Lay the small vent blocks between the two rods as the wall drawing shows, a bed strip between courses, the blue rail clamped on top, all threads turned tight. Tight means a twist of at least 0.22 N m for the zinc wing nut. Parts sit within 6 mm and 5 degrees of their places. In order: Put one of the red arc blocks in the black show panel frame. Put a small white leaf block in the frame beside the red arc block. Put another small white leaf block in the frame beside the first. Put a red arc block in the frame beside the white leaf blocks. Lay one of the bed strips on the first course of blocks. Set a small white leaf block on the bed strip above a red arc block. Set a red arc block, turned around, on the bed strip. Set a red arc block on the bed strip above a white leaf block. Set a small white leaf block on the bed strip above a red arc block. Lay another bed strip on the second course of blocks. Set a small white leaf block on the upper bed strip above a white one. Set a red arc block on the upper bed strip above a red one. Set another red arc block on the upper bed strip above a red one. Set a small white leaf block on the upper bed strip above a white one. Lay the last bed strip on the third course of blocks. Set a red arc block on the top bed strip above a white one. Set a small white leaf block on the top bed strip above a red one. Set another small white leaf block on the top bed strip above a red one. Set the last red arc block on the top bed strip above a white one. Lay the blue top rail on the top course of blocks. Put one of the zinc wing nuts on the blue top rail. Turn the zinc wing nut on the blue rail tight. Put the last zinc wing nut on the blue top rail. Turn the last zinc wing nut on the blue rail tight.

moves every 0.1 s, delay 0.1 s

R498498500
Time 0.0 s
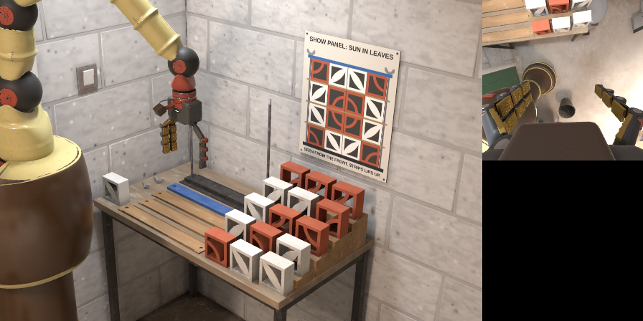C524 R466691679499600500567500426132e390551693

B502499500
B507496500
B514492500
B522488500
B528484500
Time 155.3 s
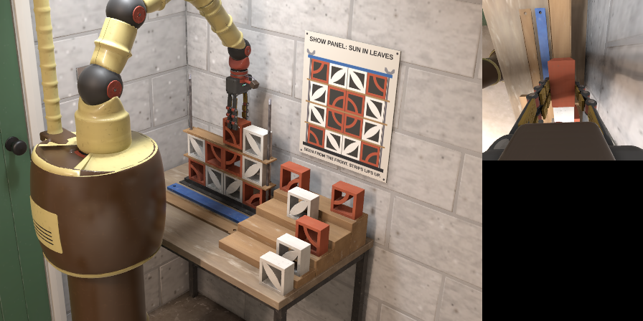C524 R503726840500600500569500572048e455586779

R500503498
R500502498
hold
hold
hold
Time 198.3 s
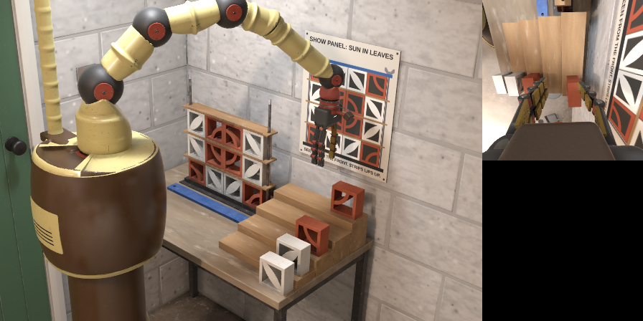C524 R580730769498600500567501574068e497606742

R540520488500499498500
R530522491
R518521495
R507518499
R501511501
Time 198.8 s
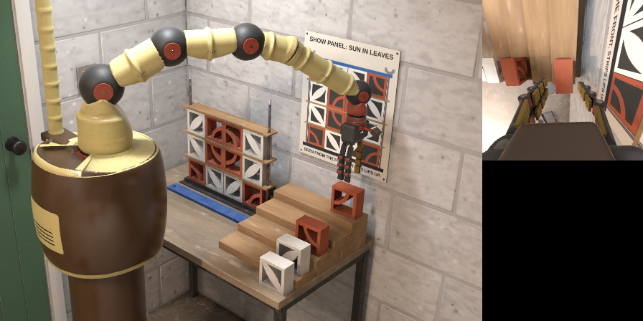C524 R598742763499600500566501575068e506625740

R499504501
hold
hold
R498498500
hold
hold
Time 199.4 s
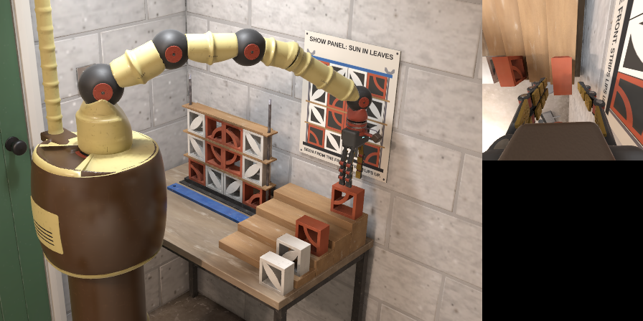C524 R598744763500600500566500575068e506626740

R496497501
R495497502
hold
hold
hold
R499505499
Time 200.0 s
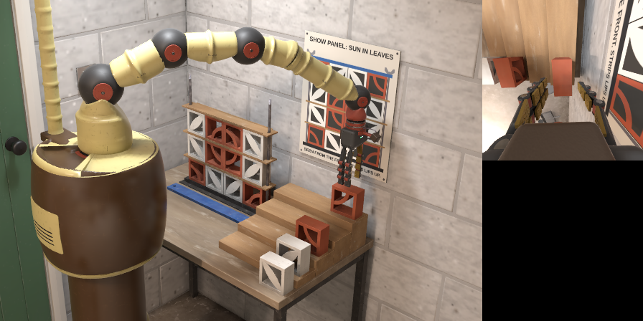C524 R597744764500600500566500575068e506626740

R499513499
R499521499
R499523499
R498520499
R498513500
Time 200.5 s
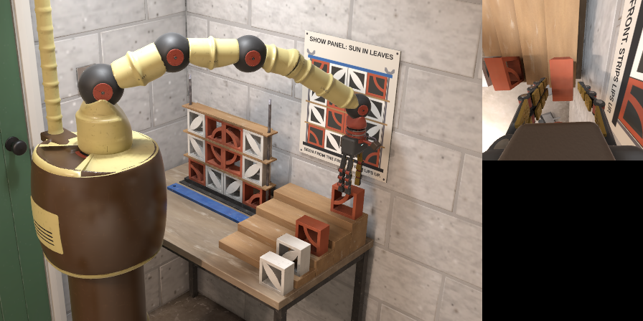C524 R598754763499600500566500575068e508634740

hold
R498499500
R498498500500500500470
hold
R498498500
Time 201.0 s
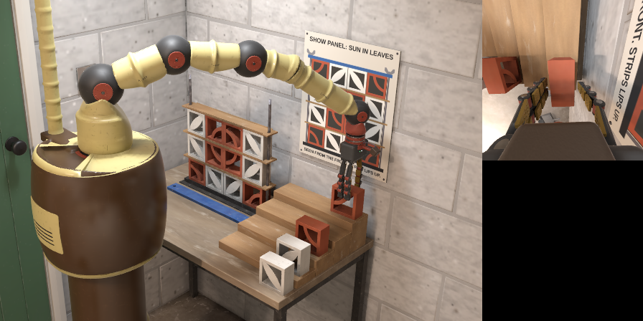C524 R598756764500600500566500575068e508636741

hold
hold
hold
hold
hold
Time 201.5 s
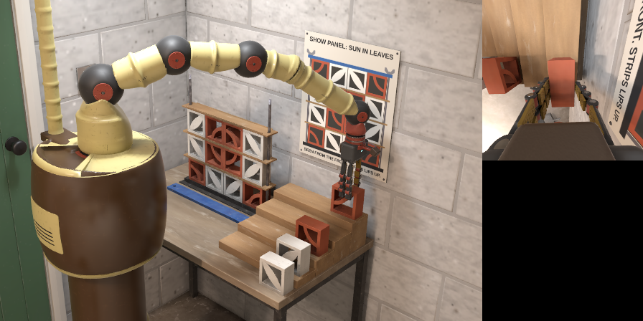C524 R598756764499600500566500575049e508635741

hold
hold
R498497500
R498491500
R497484500
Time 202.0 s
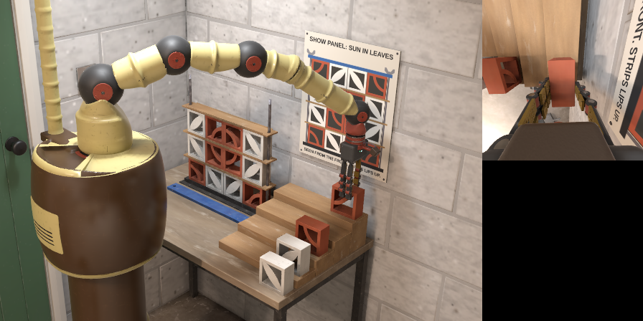C524 R598756764499600500566500575049e508635741

R491472503
R482463505
R470459509
R460460513
R454464515500499501500
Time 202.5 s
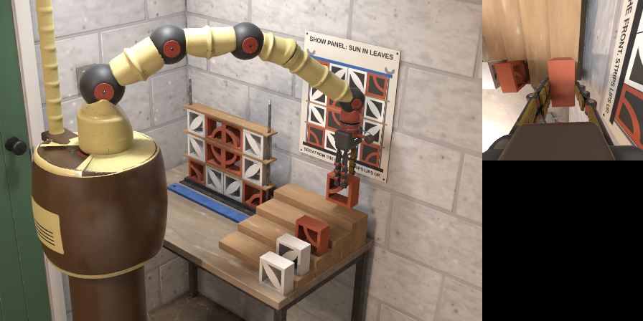C524 R589742766501600500566499575048e500613742

R452468515
R451472516
R451474516
R450474517
R450474517500499501500
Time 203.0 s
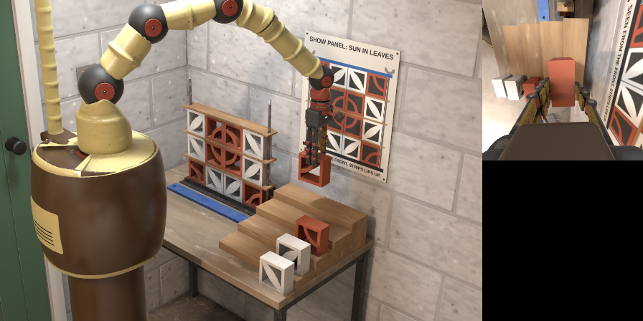C524 R564728775501600500566499575048e484590746

R449475518
R450476519
R450477520
R451477522
R452477524
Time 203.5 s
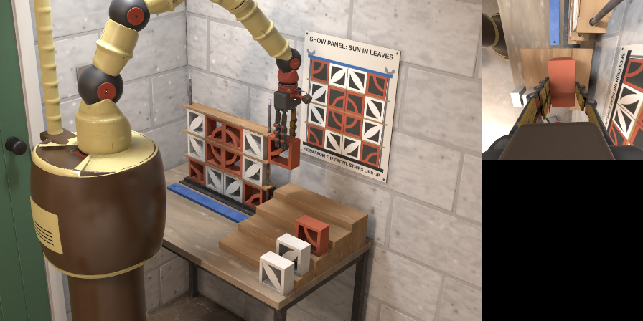C524 R538717785501600500565499576048e466575749

R454477526
R455478529
R457478532500501501500
R460478535
R462479538
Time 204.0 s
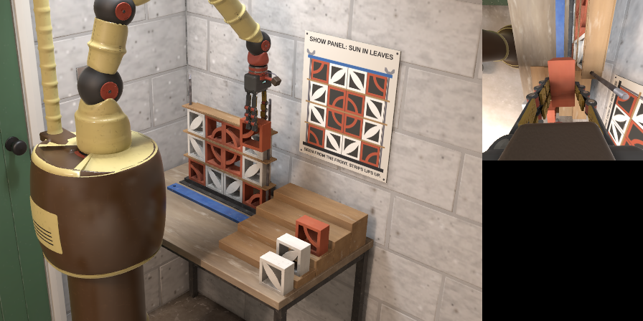C524 R515706800501600500566500575048e451566753

R464480540501501501500
R467479542
R469480543501501501500
R470481545
R471483546
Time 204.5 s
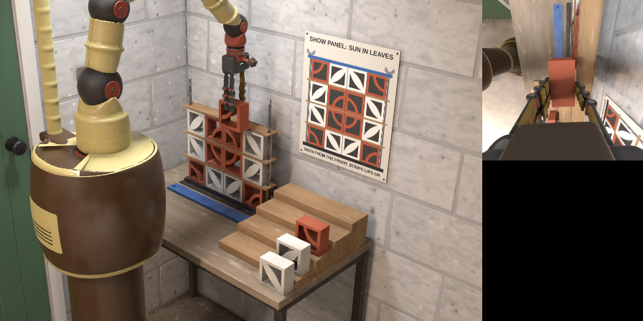C524 R497697822500600499567500574048e441563760

R472483547501501500500
R473485547
R473486547501501501500
R474487548
R474489548
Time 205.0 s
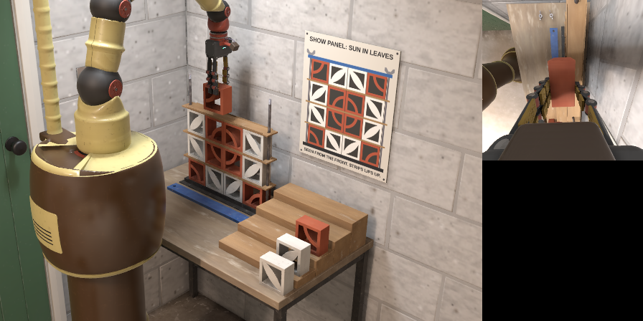C524 R482691847500600499568501573048e436566772

R474493547501501500500
R476499543
R480506535
R486512525
R492513513
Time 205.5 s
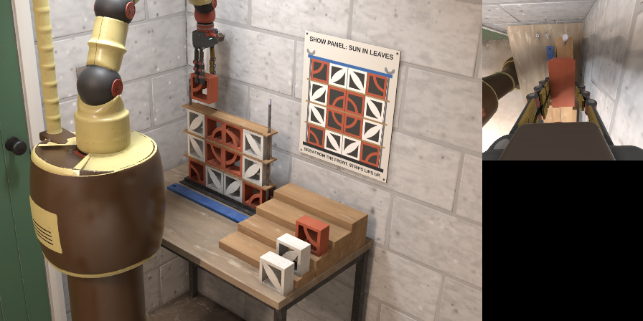C524 R470692870500600499569501573048e433575785

R497511504
R500505499
hold
hold
hold
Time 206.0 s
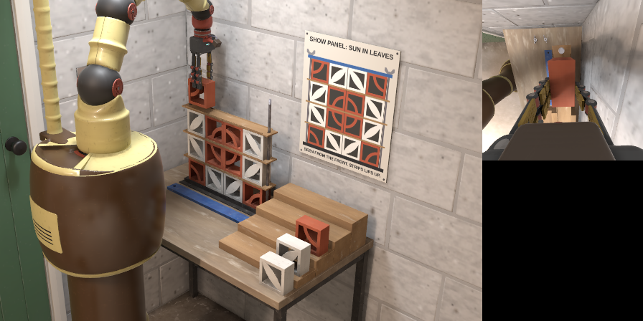C524 R469697873500600500569500573048e433577787

hold
hold
hold
R502497497
hold
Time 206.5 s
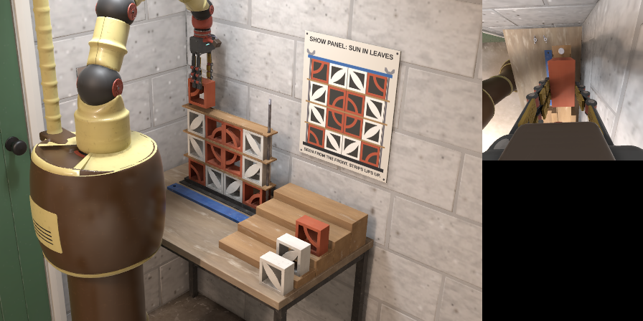C524 R469697873500600500569500573048e433577787

hold
R500496498
hold
R499496498
R497498500
R495501502
R494502503
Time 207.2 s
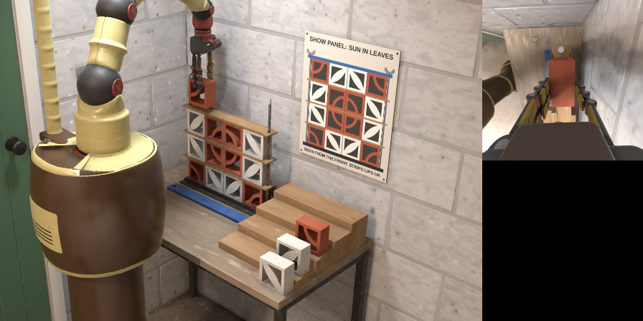C524 R469698873500600500569500573048e433577788

R495503502
R497503501
R499503499
R500501498
R500501498
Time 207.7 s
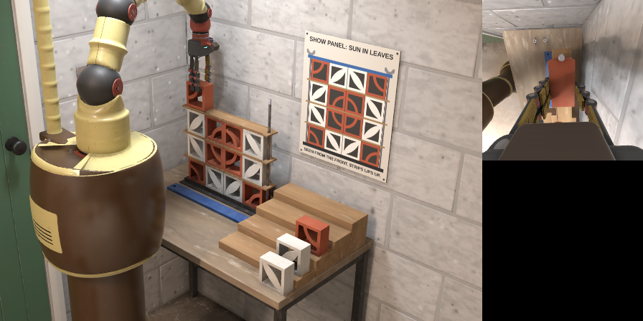C524 R467701875500600500569500573048e433579789

hold
R499498498500501500500
hold
hold
R500499498500500500517
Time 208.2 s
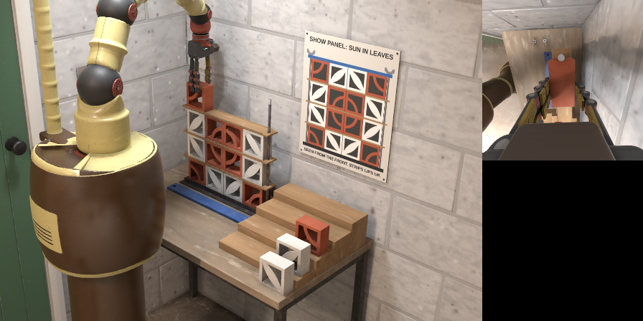C524 R467702875500600500569500572048e433579789

hold
hold
hold
hold
hold
hold
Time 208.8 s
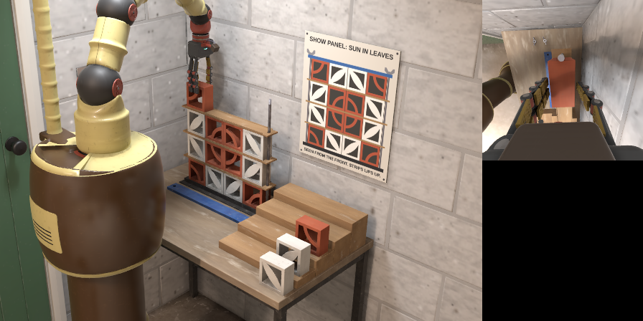C524 R467702875500600500569500572066e433580789

hold
R500496498
R500489498
R500481498
R501473496501501500500
R503470492501503500503
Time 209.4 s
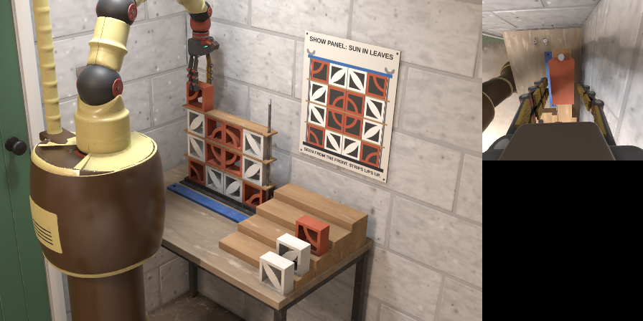C524 R467697875500600500569500572066e432576787

R508474482500509500500
R514482471499515500500
R519493459499522500500
R523501452500526500500
R525509449500528500500
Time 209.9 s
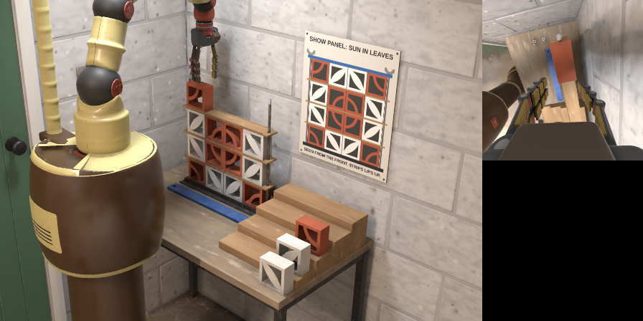C524 R474689861500600500586500551069e433568776

R525512449500528500500
R524515450499528500500
R523516451499528500500
R523517451499527500500
R524516450500527500500
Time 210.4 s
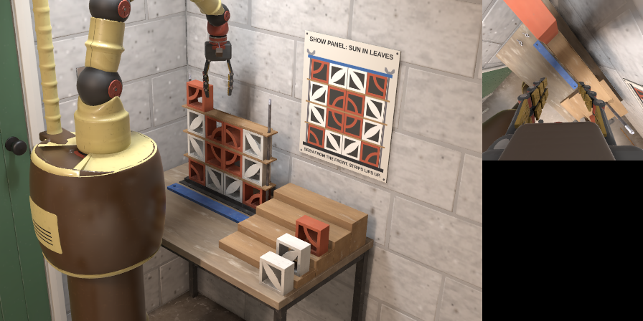C524 R487697835500600500600500502069e439564764

R524517450500527500500
R524518450499527499500
R523519450499527499500
R523518451499527499500
R523518451500526500500
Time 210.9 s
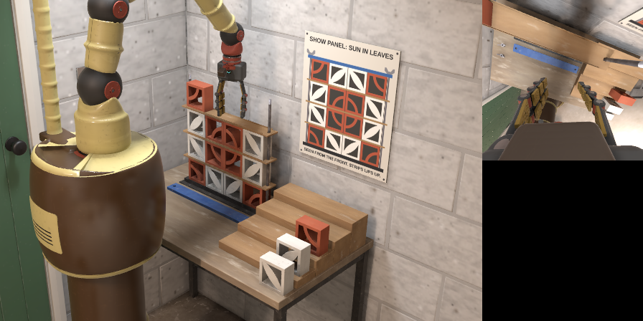C524 R499707809500600500589500454069e446565755

R523519451500526500500
R524520451499527499500
R524520451499527499500
R523520451499527500500
R523519451499527500500
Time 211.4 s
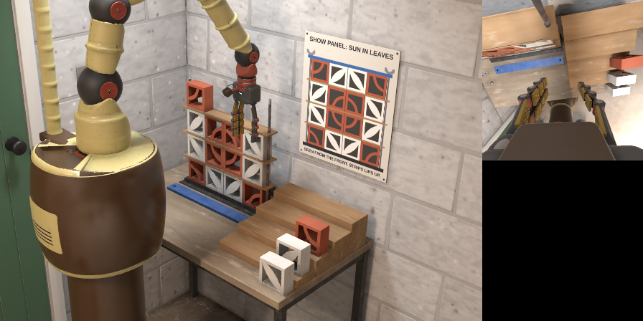C524 R511718784500600500556500417069e456569747

R524519452499526499500
R524520452499526499500
R523521452500526499500
R522521452500527499500
R522521453499527499500
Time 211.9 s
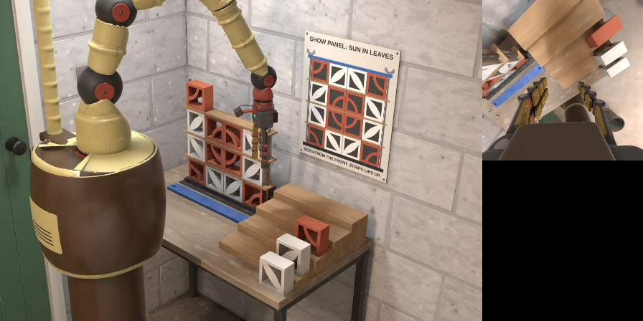C524 R523730759499600501510501400069e468575736

R523522453499526499500
R523523454499525499500
R522524454499526499500
R521526455499525500500
R520528457499524500500
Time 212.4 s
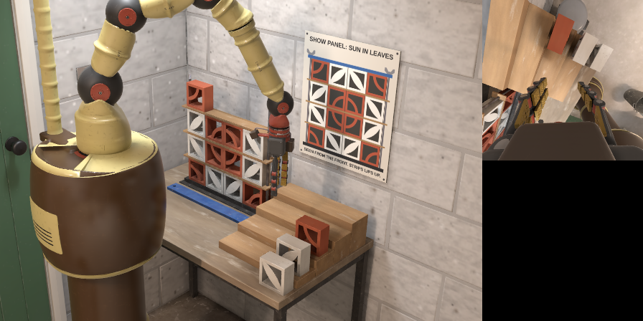C524 R536743734499600500462500408069e481586724

R518531461499522499500
R515533467499519499500
R511532476499514499500
R508528484499509499500
R504522492499504499500
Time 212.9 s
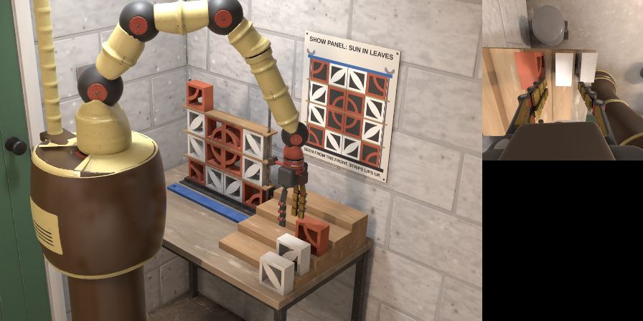C524 R544760717499600500433499426069e492601715

R501516498
R499507501
R499501501500500499500
hold
hold
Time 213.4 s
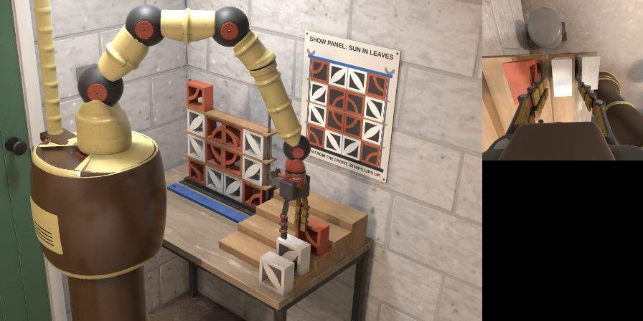C524 R545766715499600500431499428069e493605715

hold
hold
R498498501
R497498502
hold
hold
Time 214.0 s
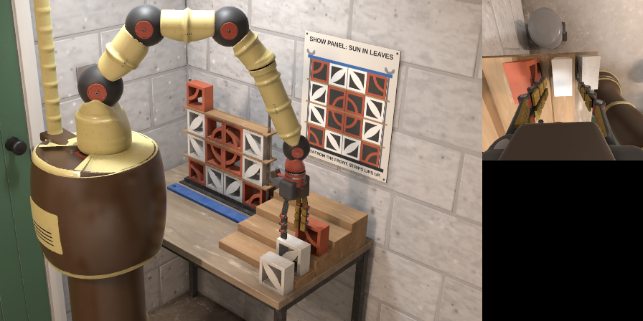C524 R544766716499600500431499428069e493605715

hold
R499505499
R499513499
R498521500
R498523500500500499500
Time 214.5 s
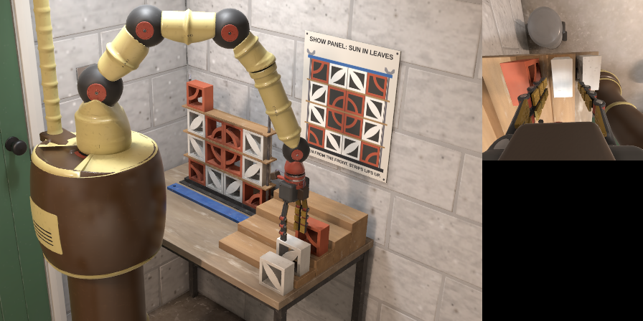C524 R545770715499600500431499428069e495610715

R499519500
R499512500
R498505500
hold
R499498500
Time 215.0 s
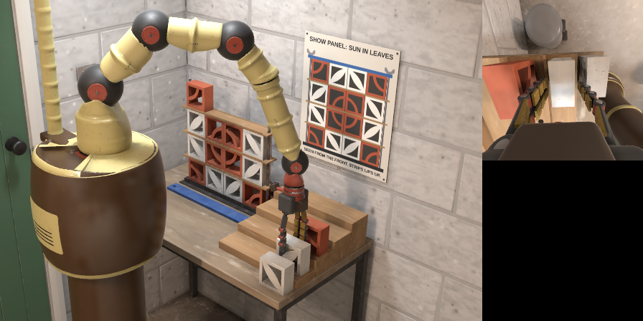C524 R544779715500600500431500428069e497615715

R499498500500500500469
hold
hold
hold
hold
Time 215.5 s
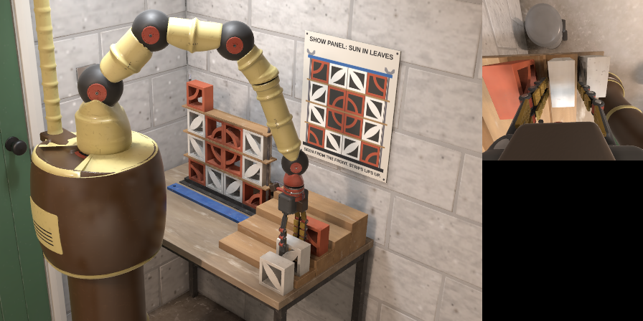C524 R544779715500600500431500428059e497615715

hold
hold
hold
hold
hold
